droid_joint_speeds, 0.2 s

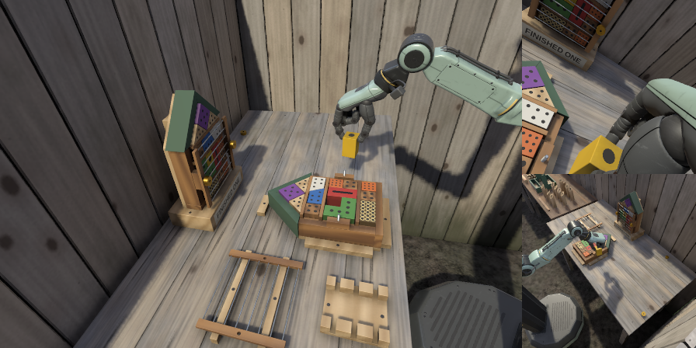R joints -21 2 115 -4 -80 6, 542 180 188, 0 -1 -100, 97 25 0, 18, tips 20 31 148, 20 82 150, 8 54 75, -13 51 67. Torso joints 831. Base. Camera 168 874 637, 60 -53 -59, -71 -70 -10

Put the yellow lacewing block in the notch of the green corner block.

[-0.60, 0.06, -0.13, -0.15, 0.08, 0.22, 0.97, 0.000, 0.000, 0.000, 0.000, 0.000, 0.000, 0.000, 0.000, 0.000, 0.000, 0.000, 0.000, 0.000, 0.000, 0.000, 0.00]
